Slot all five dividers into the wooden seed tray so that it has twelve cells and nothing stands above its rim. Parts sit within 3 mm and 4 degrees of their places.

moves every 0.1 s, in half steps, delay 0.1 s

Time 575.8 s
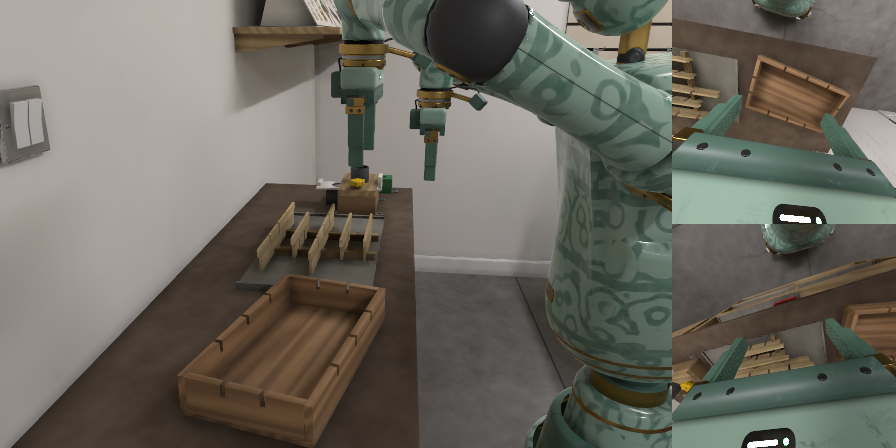C519 R547568520501600500481500402110e576521584 L509546454500600499481500402110e532501387

hold
B501497499
B504490495
R501500502 L501500502 B507480490
B510471486
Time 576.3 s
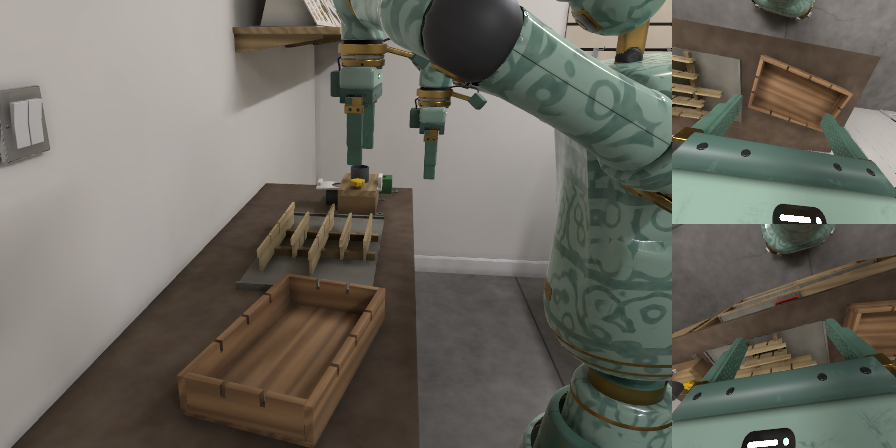C519 R547568523501600500480500402110e577521587 L508546458500600500480500402110e531501390

B513462482
L501498502 B516453478
B519446475
B520442473
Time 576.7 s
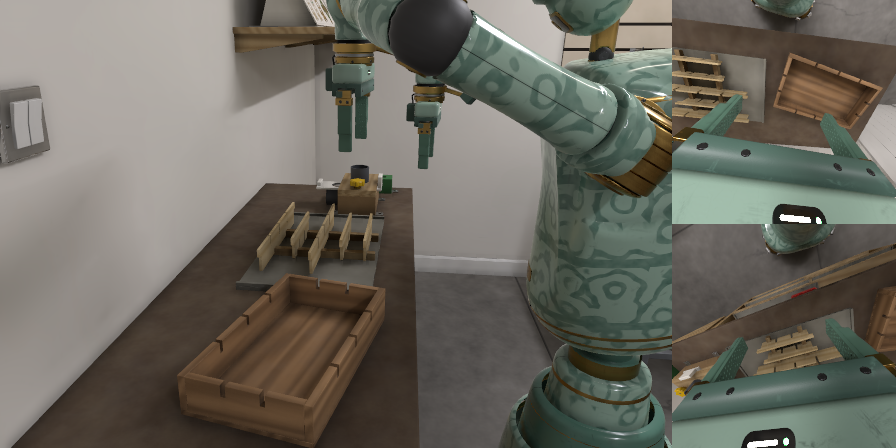C519 R549568547501600500474500403110e581521607 L506546485500600500474500403110e525501412

B520439471
B521437470
B521438471
B520439471
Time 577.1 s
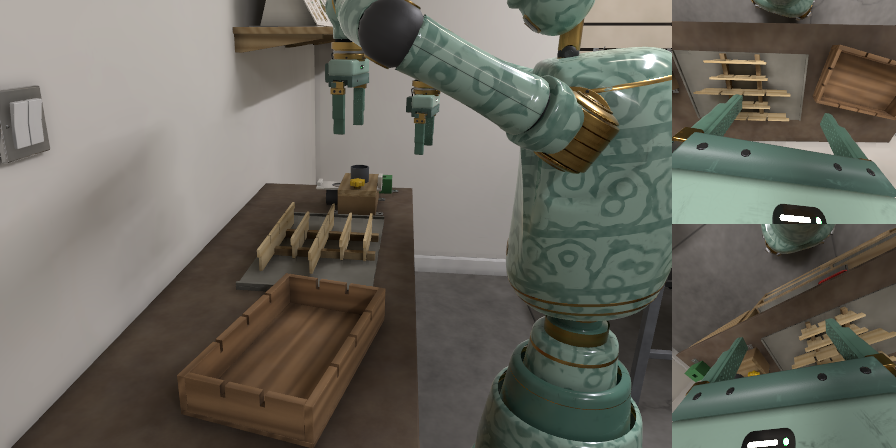C519 R553568583501600500465500406110e591521638 L506546524500600499466500406110e518501449

B519443473
B518448476
B516455478
B513462482
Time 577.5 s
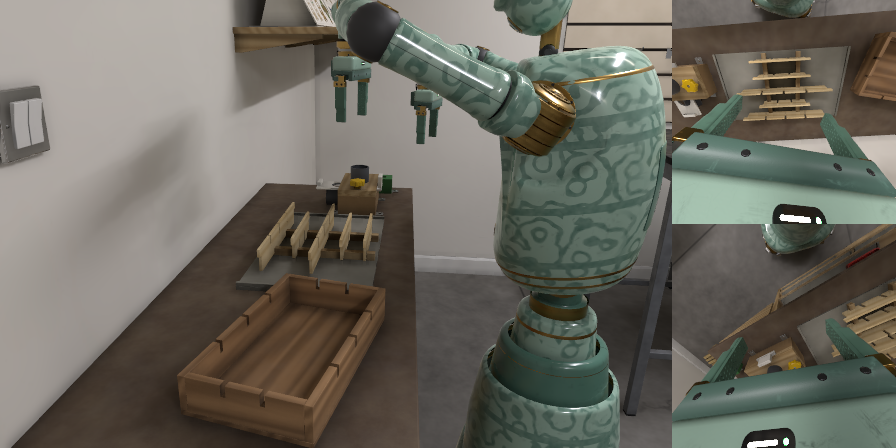C519 R560568614501600499458500409110e603521667 L508546560500600499459499409110e515501485

B510471487
B507481491
B503491495
hold
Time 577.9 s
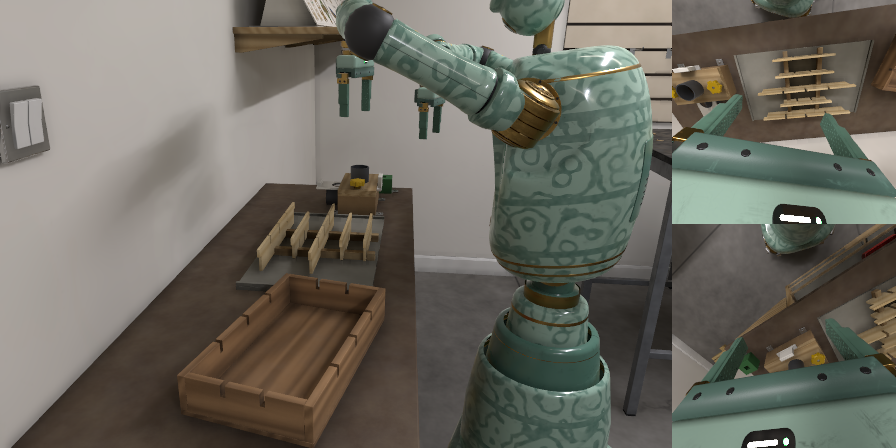C519 R565569628501600499455500411110e610521682 L510546576500600499455499411110e514501504

hold
hold
hold
hold
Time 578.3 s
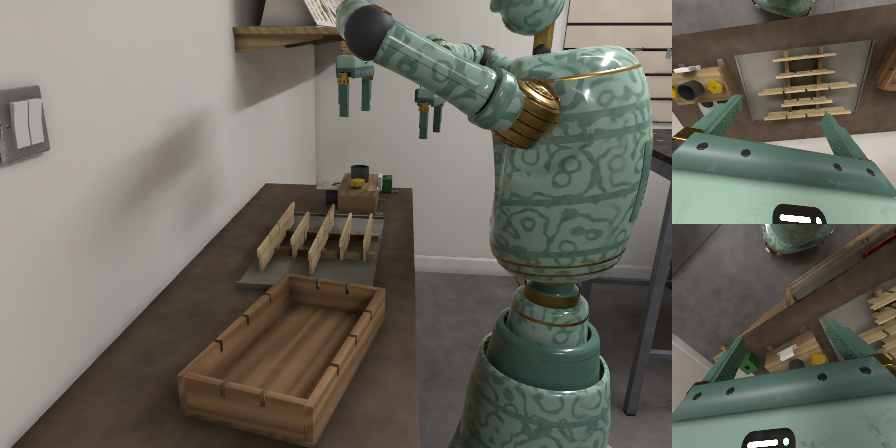C519 R565568628501600500455500411110e610521683 L510546576500600499455499411110e514501505

hold
L498508493500508500496
L492520490500516500487
L485532486500524500500
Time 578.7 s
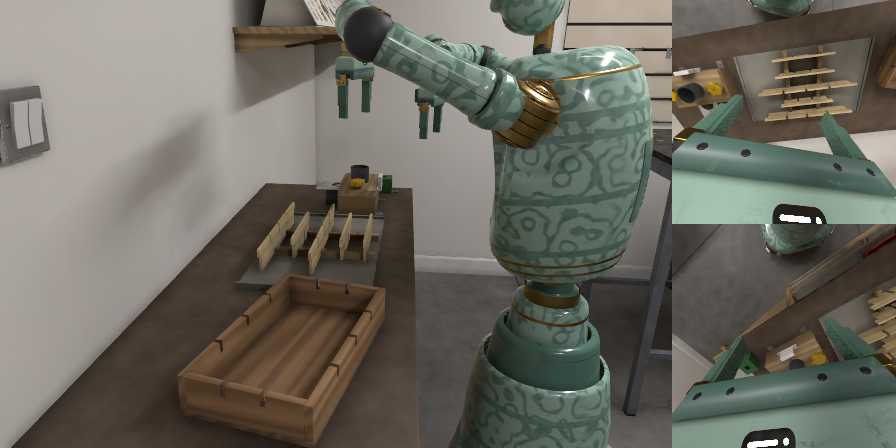C519 R565568628501600500455500411110e610521683 L510548575500600499452499413097e513502504

L482542481500532500491
L480546476500536500500
L480546476500536500491
L479546478500536500500
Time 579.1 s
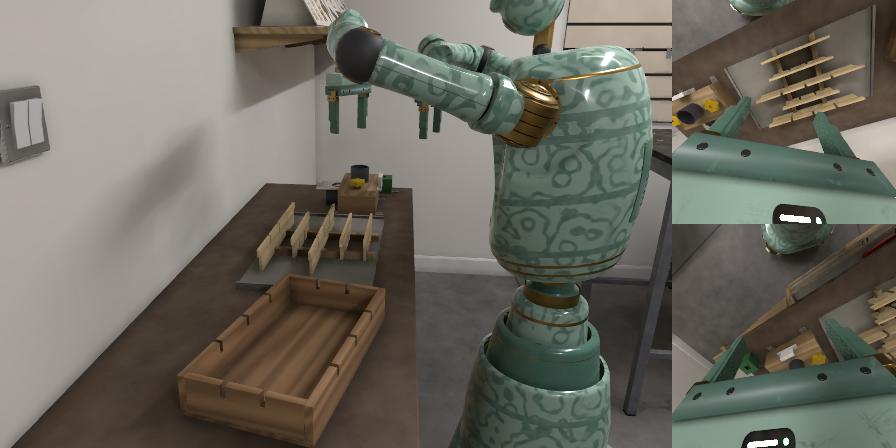C519 R565568628501600500455500411110e610521683 L506557570500600499432500427079e510510500

L481546478500536500491
L481546478500536500500
L480546476502536501491
L480546476501536502500
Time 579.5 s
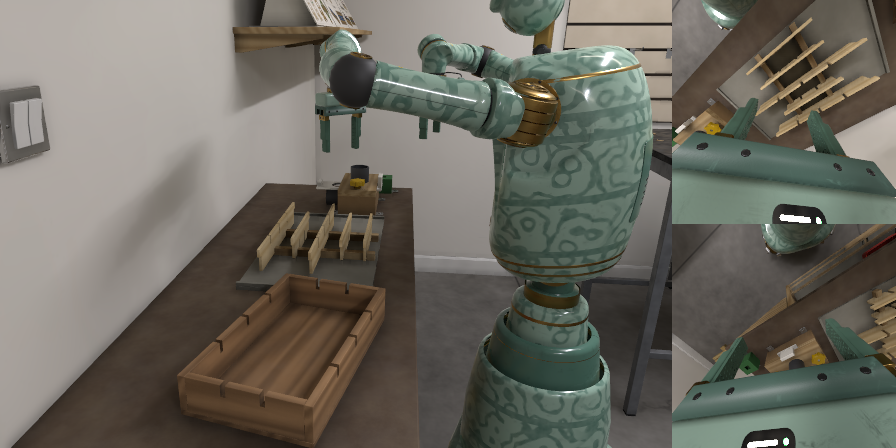C519 R565568628501600500455500411110e610521683 L501567566501600499414500449061e507521495

L482548476499536502491
L479546478500536500500
L479546478500536500491
L479546478500536500500e501550480
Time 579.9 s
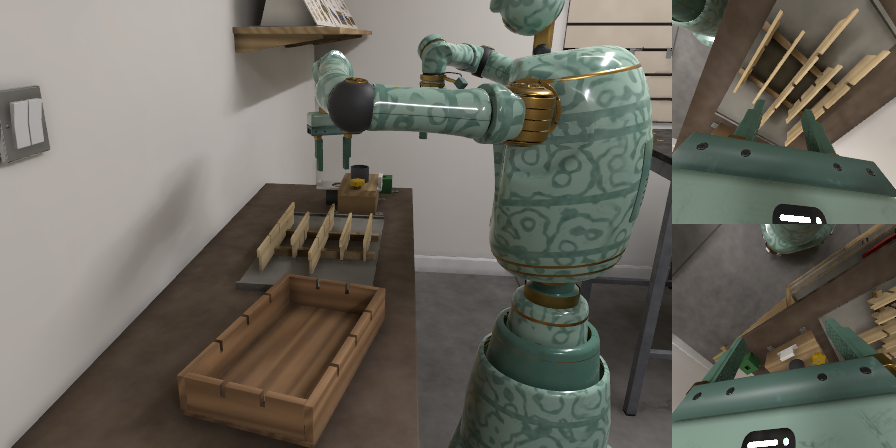C519 R565568628501600500455500411110e610521683 L497578561501600500403501474043e507531490

L481546478499536502491
L484540481499536502500
L488534484500534500496
L489540487500526500500
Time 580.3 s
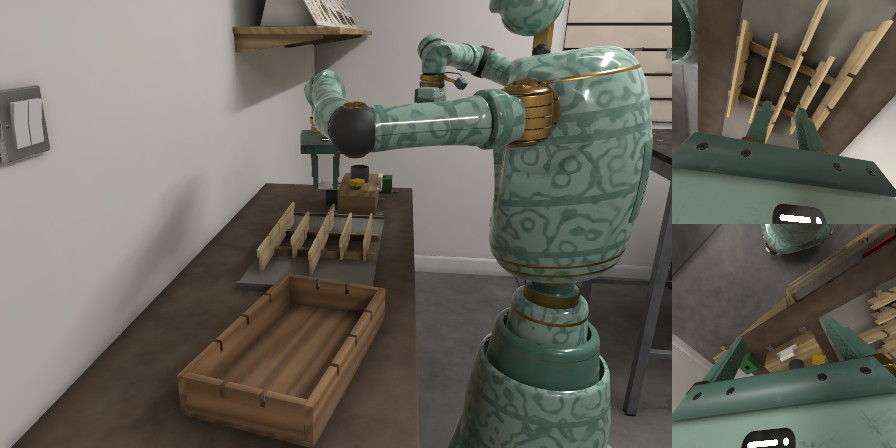C519 R565568628501600500455500411110e610521683 L493587556500600500400500502030e507541487

L489552487500518500500
L491560489
L494558492
L499538496
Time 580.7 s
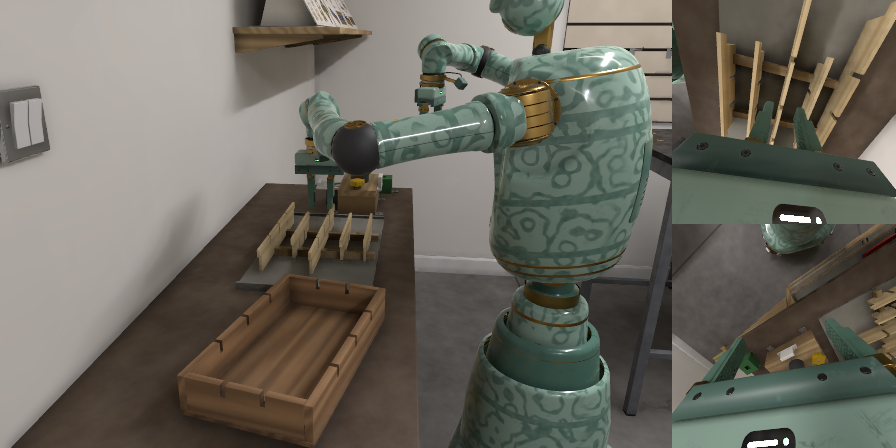C519 R565568628501600500455500411110e610521683 L491599554501600499401501513030e509548485

L500514500
L502502501
hold
hold
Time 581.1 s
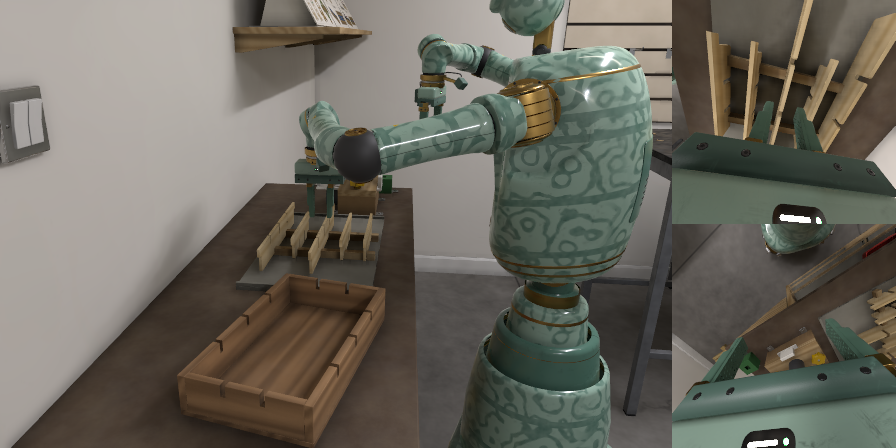C519 R565568628501600500455500411110e610521683 L491603554501600500401501513030e509551484

hold
L500498500500502500500
L500502500
L502520501
L503538503499502502500
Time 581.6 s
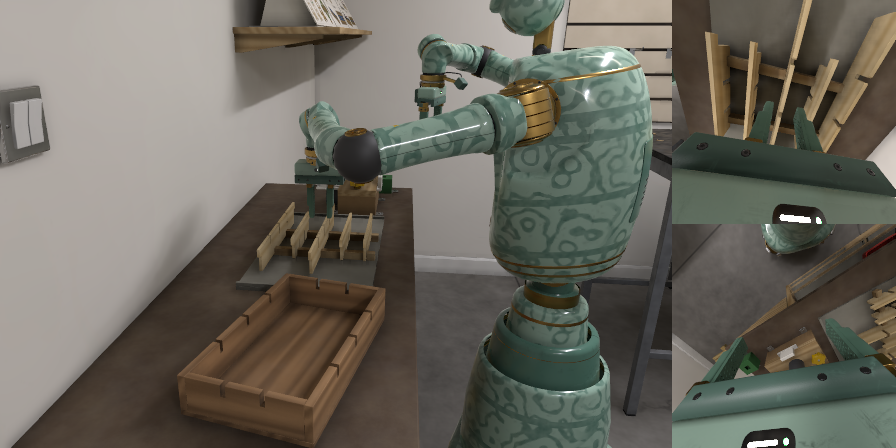C519 R565568628501600500455500411110e610521683 L490604554501600500401501514030e509552484

L503548503
L502550501
L502544499
L502534499
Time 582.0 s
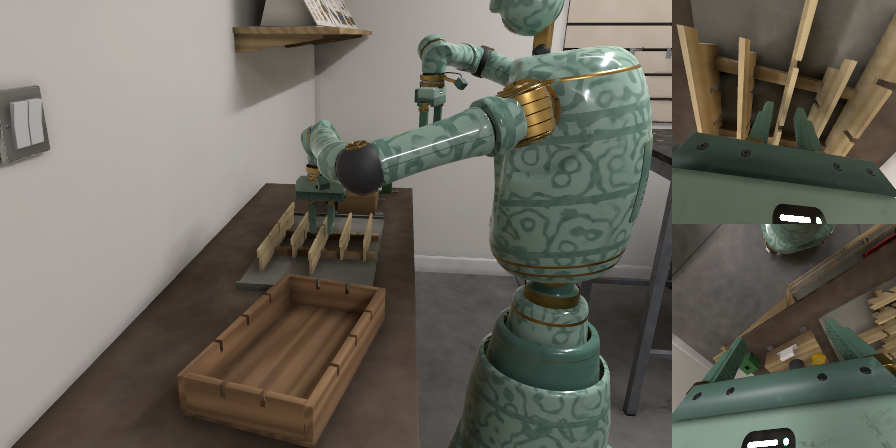C519 R565568628501600500455500411110e610521683 L491614554500600499401500515030e510557485

L500520500
L500506500
hold
L502498499500500500470
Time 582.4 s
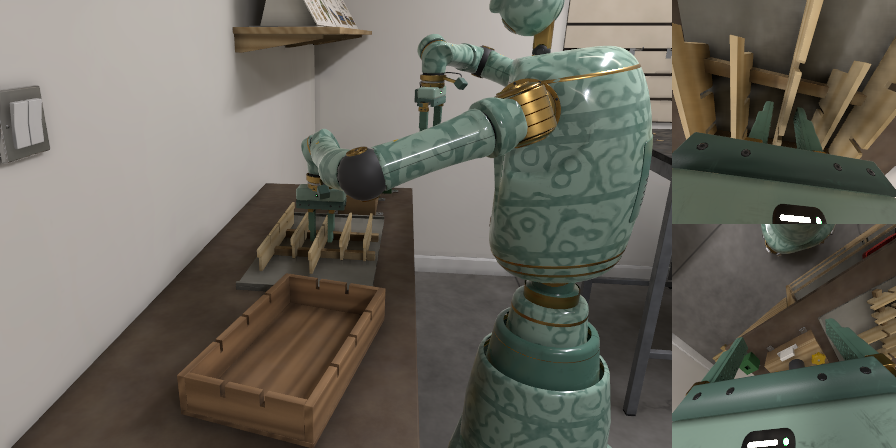C519 R565568628501600500455500411110e610521683 L491618554500600499401500515030e511560485

hold
hold
L500500500
hold
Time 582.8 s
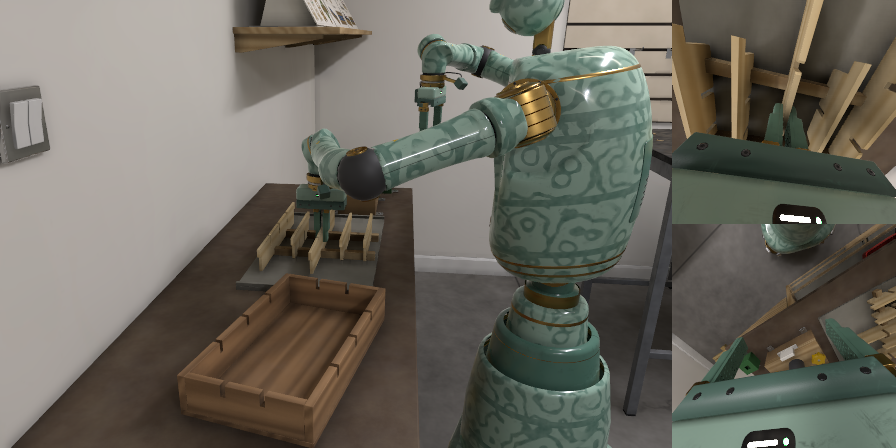C519 R565568628501600500455500411110e610521683 L491618554500600499401500515005e511560485

hold
L500470500
L500440500
L501416496
L500408485
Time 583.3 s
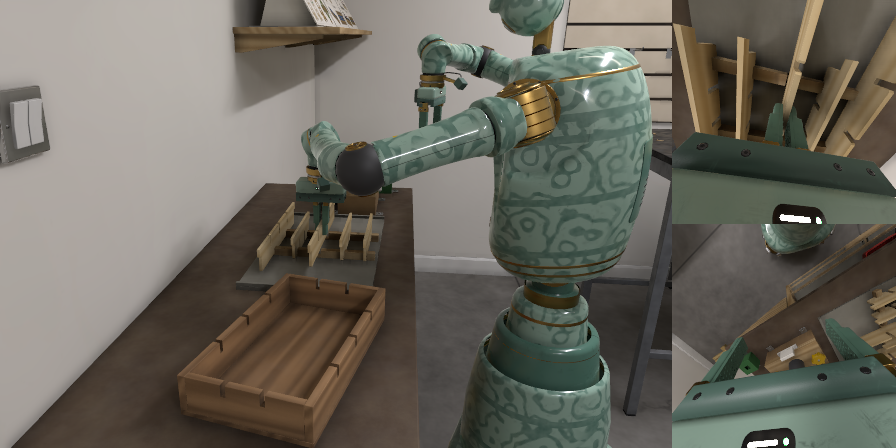C519 R565568628501600500455500411110e610521683 L491612554500600499401500515005e510556485

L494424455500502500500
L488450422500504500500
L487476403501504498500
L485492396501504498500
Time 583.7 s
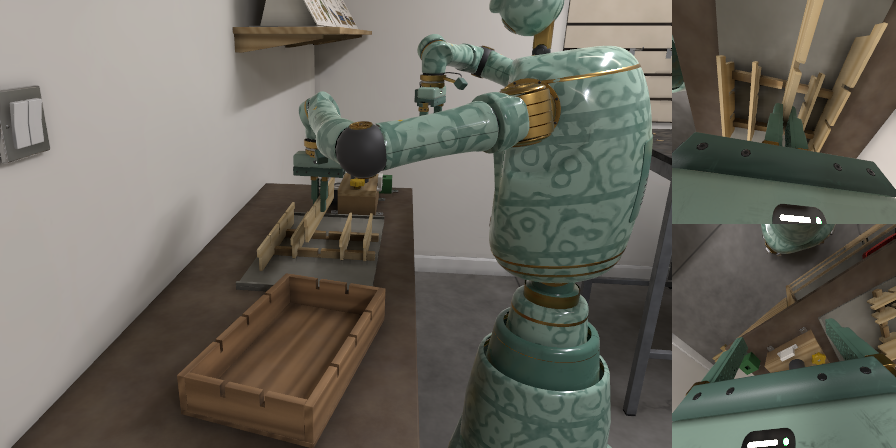C519 R565568628501600500455500411110e610521683 L490596545499600500401499516005e511547476

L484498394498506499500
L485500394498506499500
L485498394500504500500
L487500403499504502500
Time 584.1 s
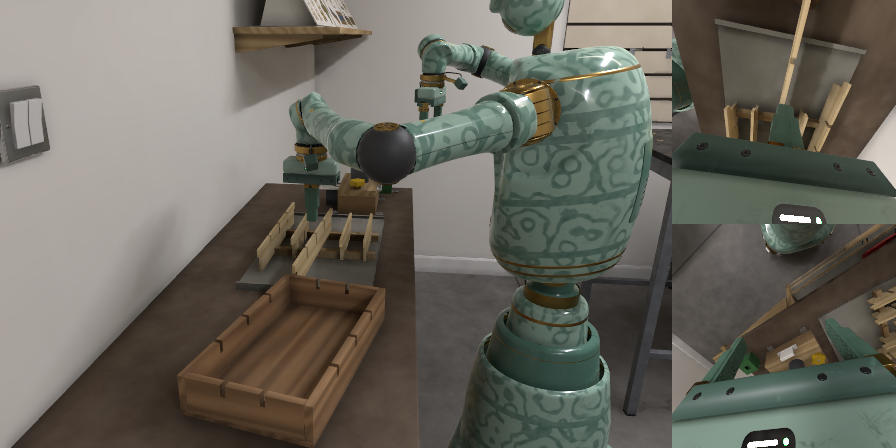C519 R565568628501600500455500411110e610521683 L487595522500600500402500520000e520545458

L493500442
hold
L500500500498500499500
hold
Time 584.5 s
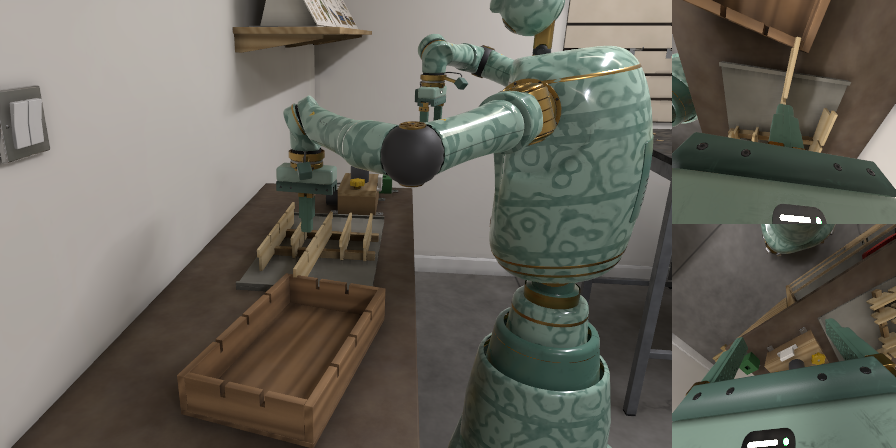C519 R565568628501600500455500411110e610521683 L485595509499600500402499522000e527543450

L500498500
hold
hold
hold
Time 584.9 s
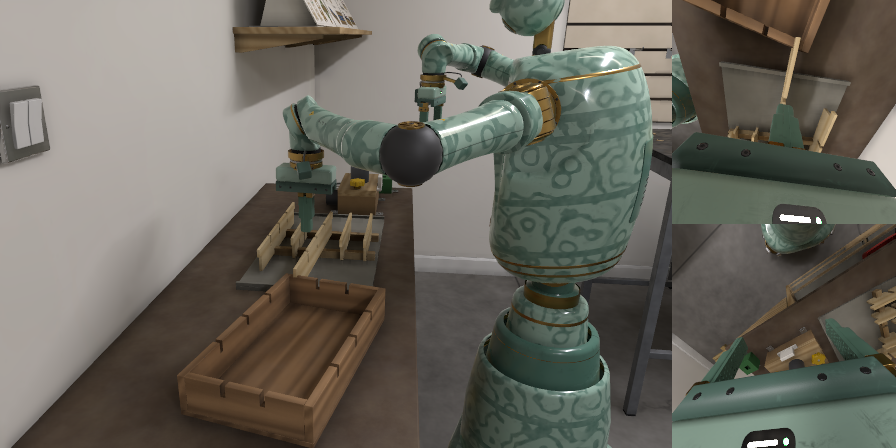C519 R565568628501600500455500411110e610521683 L485595509500600500402500522000e527543450

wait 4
L505504518500500500510
L508510539500498500520
L509516556501496498500
L512516563501496498506
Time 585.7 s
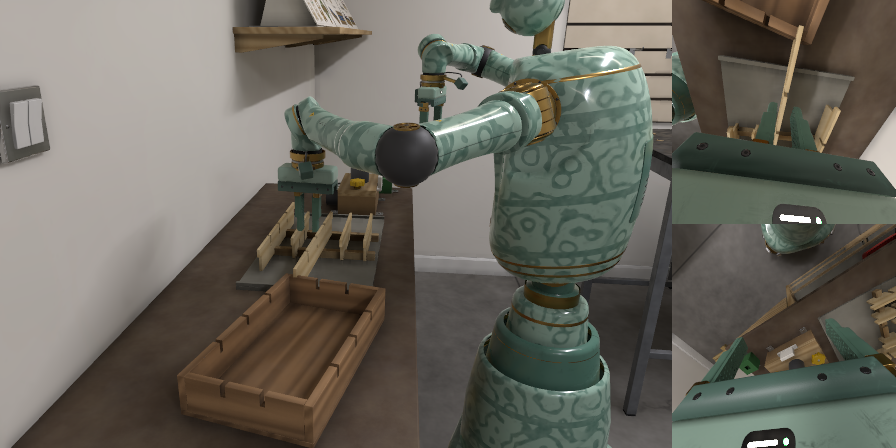C519 R565568628501600500455500411110e610521683 L486596513500600499402500521020e524545453

L512514553
L508510538502498501500
L505506518
L503504505
